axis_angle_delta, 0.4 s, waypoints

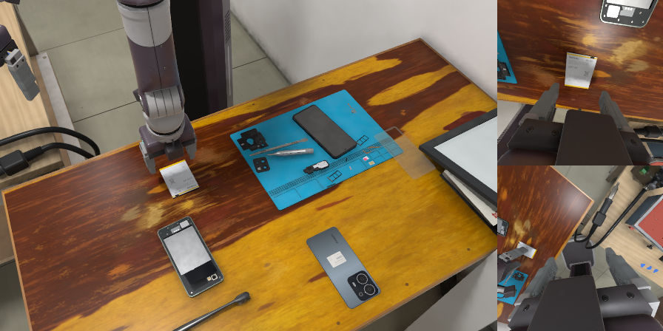R 429 -92 975, 0 0 -100, 0 -100 0, 94. L 372 180 790, -13 -13 -98, 70 -72 1, 78. Camera 837 499 1511, -56 -17 -81, -30 95 1

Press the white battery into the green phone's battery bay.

right position: 0.0 0.0 0.0
left position: -0.1 0.5 -2.2; rotation: 0.21 -0.43 -0.88 0.8
